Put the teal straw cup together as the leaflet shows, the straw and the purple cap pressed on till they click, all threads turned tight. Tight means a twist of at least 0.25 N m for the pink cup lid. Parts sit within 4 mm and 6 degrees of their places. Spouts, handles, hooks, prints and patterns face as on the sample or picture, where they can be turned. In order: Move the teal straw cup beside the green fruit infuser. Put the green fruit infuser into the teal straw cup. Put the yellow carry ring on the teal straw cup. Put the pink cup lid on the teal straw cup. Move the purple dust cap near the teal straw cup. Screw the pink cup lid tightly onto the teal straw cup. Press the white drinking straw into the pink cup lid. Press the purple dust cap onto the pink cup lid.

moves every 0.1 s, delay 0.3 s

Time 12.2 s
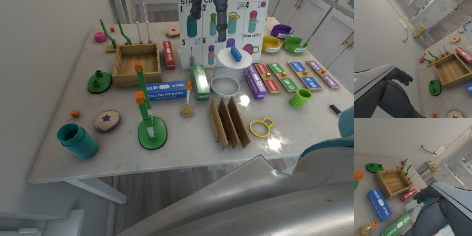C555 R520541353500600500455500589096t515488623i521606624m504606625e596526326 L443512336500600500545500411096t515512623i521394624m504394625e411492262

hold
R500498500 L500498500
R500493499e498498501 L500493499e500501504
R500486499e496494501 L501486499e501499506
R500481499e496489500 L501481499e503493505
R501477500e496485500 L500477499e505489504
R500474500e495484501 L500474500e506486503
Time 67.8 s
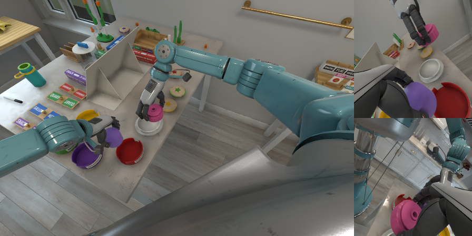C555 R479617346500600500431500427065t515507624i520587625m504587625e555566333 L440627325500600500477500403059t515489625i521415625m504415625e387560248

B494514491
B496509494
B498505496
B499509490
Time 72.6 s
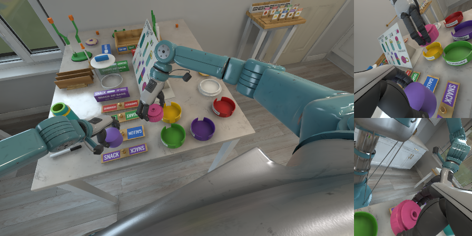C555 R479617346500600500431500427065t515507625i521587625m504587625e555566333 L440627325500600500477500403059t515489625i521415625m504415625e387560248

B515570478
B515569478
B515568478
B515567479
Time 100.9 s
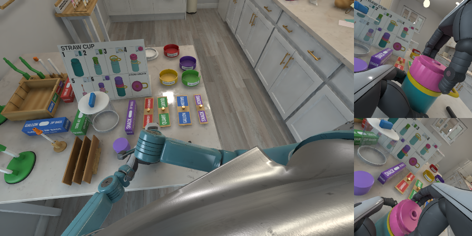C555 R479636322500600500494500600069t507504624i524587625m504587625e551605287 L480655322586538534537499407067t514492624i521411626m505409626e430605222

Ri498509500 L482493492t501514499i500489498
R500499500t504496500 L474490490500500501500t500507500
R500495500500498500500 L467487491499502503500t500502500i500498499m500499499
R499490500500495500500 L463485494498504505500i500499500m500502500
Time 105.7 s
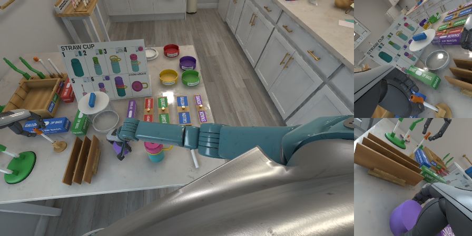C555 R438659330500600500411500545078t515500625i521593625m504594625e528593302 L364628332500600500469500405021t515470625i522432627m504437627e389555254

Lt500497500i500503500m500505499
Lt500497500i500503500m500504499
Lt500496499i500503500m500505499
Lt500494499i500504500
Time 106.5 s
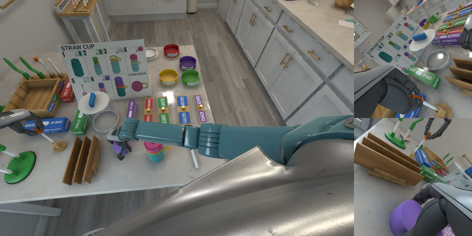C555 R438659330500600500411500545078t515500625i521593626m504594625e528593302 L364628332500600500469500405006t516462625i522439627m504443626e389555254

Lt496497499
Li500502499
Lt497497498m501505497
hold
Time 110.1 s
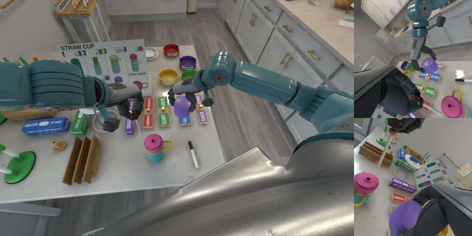C555 R507613350500600500411500545061t515508624i521584625m504584625e595572314 L473588321501600503454503411005t514465625i521444625m505444625e399514266

L501501500
hold
hold
L500502499
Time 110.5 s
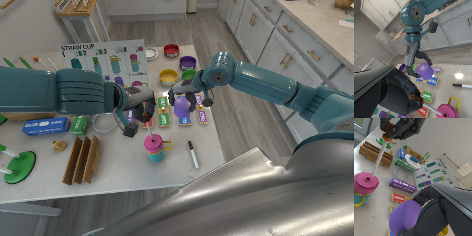C555 R507613350500600500411500545061t515508624i521584625m504584625e596572314 L479590321502600503454504412005t514465625i521444625m505444625e404517271

L500503498
L501505496
L502506496
L502506497
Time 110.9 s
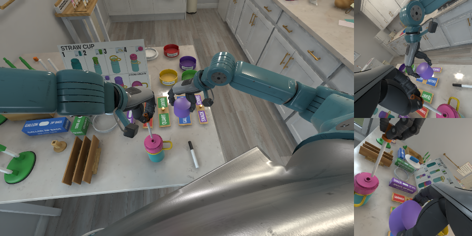C555 R507613350500600500411500545061t515508624i521584625m504584625e595572314 L479591321502600503454504412005t514465625i521444625m505444625e404517271

L501505498
L500505499
L500505500
L500505500
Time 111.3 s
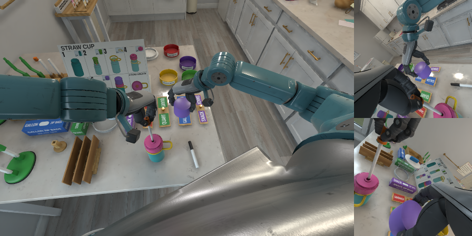C555 R507613350500600500411500545061t515508624i521584625m504584625e595572314 L480593319502600503454504412005t514465625i521444625m505444625e403519271

L500504500
hold
hold
hold
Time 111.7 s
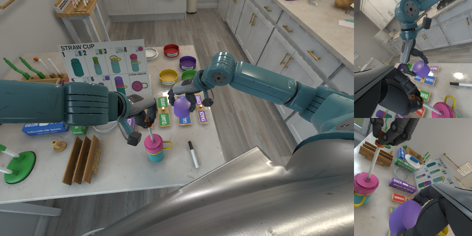C555 R507613350500600500411500545061t515508624i521584625m504584625e595572314 L480595319502600503454504412005t514465625i521444625m505444625e403521272

L499506501499500500500
L498513503498500499500
L498523504497500498500
L497531505497500498500
L497535503497500499500e502524503
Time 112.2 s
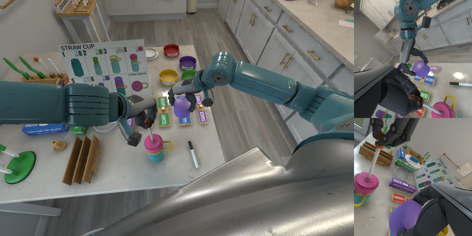C555 R507613350500600500411500545061t515508624i521584625m504584625e595572314 L480596319502600503454503411005t514465625i521444625m505444625e403522272

L499536502e505524504
L500536501500500501500e505524503
L500535500501500503500
L500529499502500503500e503527499
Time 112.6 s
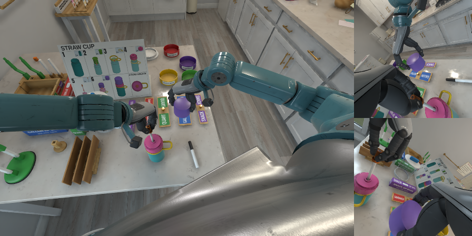C555 R507613349500600500411500545061t515508624i521584625m504584625e595572314 L479608321504600498454500411005t514465625i521444625m505444625e404531273

L500522500502500502500e501529496
L499516500e500521496
L499513500500500501500e501512498
L500512499
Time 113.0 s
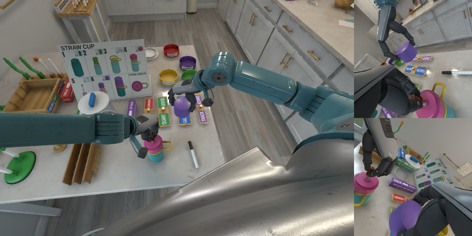C555 R507613350500600500411500545061t515508624i521584625m504584625e595572314 L479623321501600499453500412005t514465625i521444625m505444625e406542274

L499515499t500495499m500503499
Ri499493500m501495499 L498516498t500493499
L497516497t500491498
L497516497t500488497
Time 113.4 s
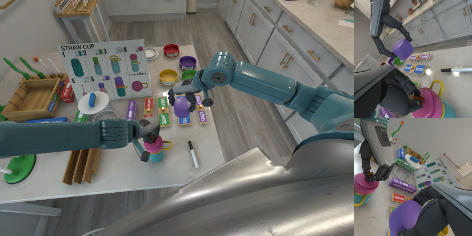C555 R507613350500600500411500545061t515508624i521584625m504584625e595572314 L479627322500600501453501412005t514465625i521444625m505445624e407548273

Lt501487497
Lt501487496m500501501
hold
L497515497t500496499
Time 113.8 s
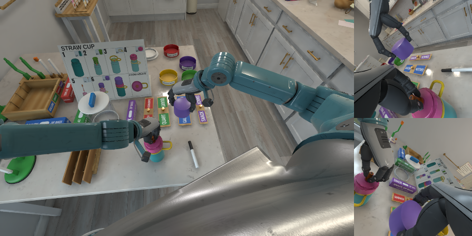C555 R507613350500600500411500545061t515508624i521584625m505584625e595572314 L479628323500600502453502412006t514467626i521445625m505446622e407549273

L497513498t500499500m500501501
L498510498t500500501
L499506499
L499502500t500499500m500500501
L499500500
L500498500
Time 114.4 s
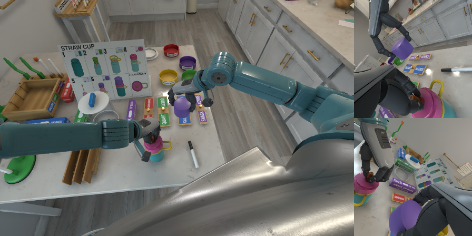C555 R507613350500600500411500545061t515508624i521584625m505584625e595572314 L479628322500600501453501412007t514467626i521445625m505446622e407548273

L500497500
Lm500501499
hold
Lt500498499
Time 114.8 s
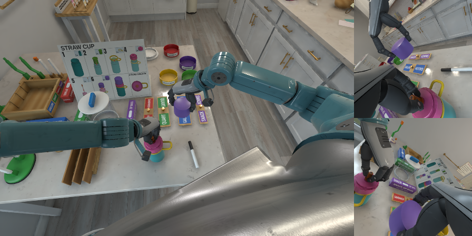C555 R507613349500600500411500545061t515508624i521584625m505584625e595572314 L479627322499600500453500412008t514468626i521445625m505445623e407548273

hold
Lt500497499
Lt500500499i500497500m500498499
L500500500t500507499i500490500m500490501
L500501500t500513498i500482499m500481501
Lt500513499i500484500m499481503
L500500500t501508499i500491500m499489502
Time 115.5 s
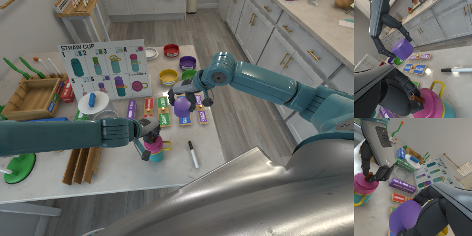C555 R507613350500600500411500545061t515508624i521584625m505584625e595572314 L479627322500600500453500412008t514468625i521444625m505445622e407547273

L500496500t501502501i500497501m499498502
R499500499 L499490500
R496498496500499500500 L496482499e495483500
R490496490500497500500 L490476498t500499500
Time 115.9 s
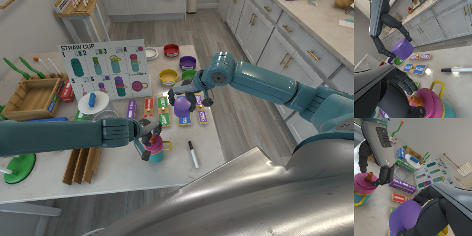C555 R507613350500600500411500545061t515508624i521584625m505584625e595572314 L479627322500600500453500412038t515480624i521427625m505426624e407548273

R482492482500494500500 L478477496
R474489474500491500500 L467482495
R469488469500490500500 L458488493
R467489467500489500500 L454492492e472482475
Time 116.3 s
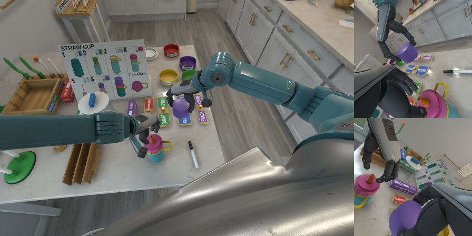C555 R505612347500600499410500544061t515508624i521584625m505584625e594573314 L477620322500600500453500411038t515480625i521427625m504427625e405542273

R467492467500489500500 L453494492e472481472
R468496468500490500500 L453495492e476484472
R472505471500490500500 L454496492e480482474
R477512477500491500500 L457496493e485481477
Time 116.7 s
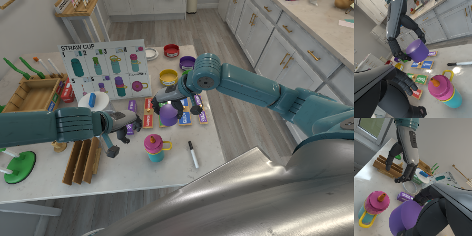C555 R492607335500600500405500530061t515508624i521584625m505584625e584577318 L461614319500600500453500412037t515479625i521427625m504427625e393534264

R486515486500493501500 L468497495e490488483
R494512494500496501500 L480498497e493495488
R499508498 L491500499e495501492
hold
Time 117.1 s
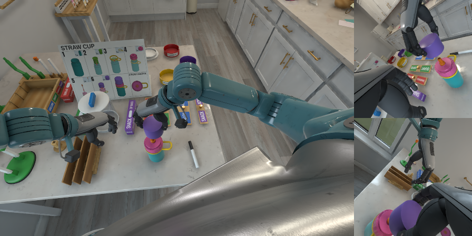C555 R480609323501600500401501516061t515508624i521584625m505584625e573583319 L441612316500600500453500412037t515479625i521427625m504427625e384526252

R500500500
L500499500
Rt501517499i499491500m500493499
R500504501t502529496i499483499m500489498
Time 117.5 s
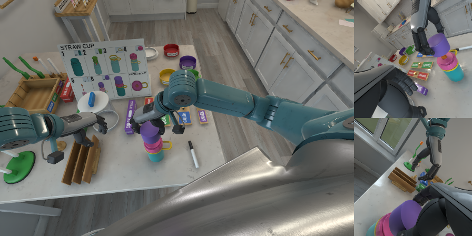C555 R478612321500600500401500512061t515508624i521584625m505584625e571584318 L435611315500600500453500412037t515479625i521427625m504427625e382525248

R499508501t503537493i499478497m500486497
R499515501i500477496
R500520501t502538492i500475496m501484497
R500521500t502538491
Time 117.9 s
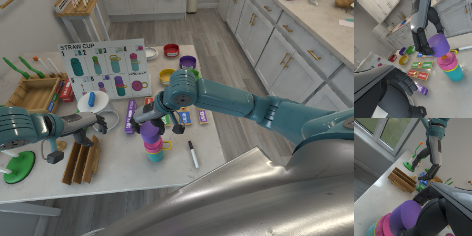C555 R478612321500600500401500513060t516509625i520584626m504584625e572584318 L435610315500600500453500412037t515479625i521427625m504427625e382525248

R500519500i499476496m501485497
R500514500
R500512500
R500510500
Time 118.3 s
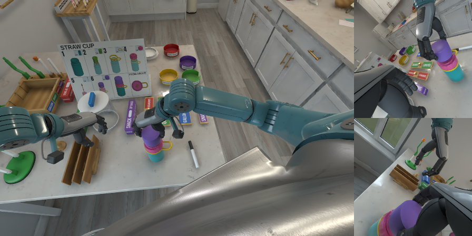C555 R478620322500600500401500513059t516509625i521583626m504583625e573586315 L435610315500600500453500412037t515479625i521427625m504427625e382525248

R500510500
R501512500
R501515500
R501517500
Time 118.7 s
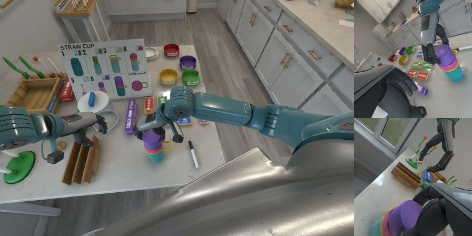C555 R478625322500600500401500513059t516508625i521583626m504583625e573587313 L435610315500600500453500412037t515479625i521427625m504427625e382525248

R501516500
R502516500i500478496m500487498
hold
hold
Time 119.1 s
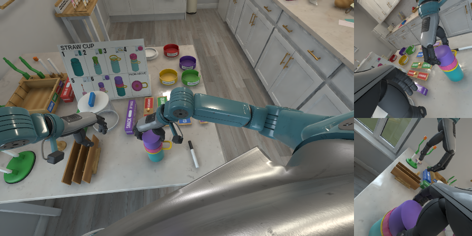C555 R477626322499600500401499513060t515507624i521582625m505582624e573588314 L435610315500600500453500412037t515479625i521427625m504427625e381525249

R502512500t502534495i499483498m500490499
R502508500t501525497i499489499m500493499
R501504500t501519499i500493500m500495500
R500500500t500515499i500495500m500496500
R500499500t500512500i500496500m500497500
R500498500t500509500i500497500
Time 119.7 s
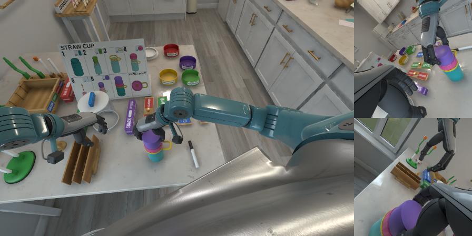C555 R477626322499600500401499513060t515507624i521582625m504581624e573588313 L435610315500600500453500412037t515479625i521427625m504427625e381525249

Rt500508500i500497500m500497500
Rt500507500i500498500
Rt500506500
Ri500498500
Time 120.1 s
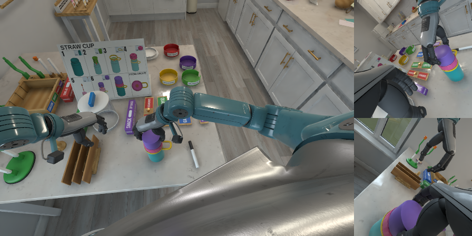C555 R478625322499600500401500513062t515506624i521584625m504583625e573587313 L435610315500600500453500412037t515479625i521427625m504427625e382525248

R500500500t500504500i500499500m500498500 Lt500503500i500498500m500498500
R500501500t500501500m500499500 Lt500508500i500492500m500492500
Rt500499500i500501500m500501500 Lt500513500i500487500m500487500
R500501500t500499500 Lt500517500i500483500m500483500
Rt500499500i500502500m500503500 Lt500519500i500482500m500482500
R500497500t500498500i500503500m500503500 Lt500518500i500483500m500483500
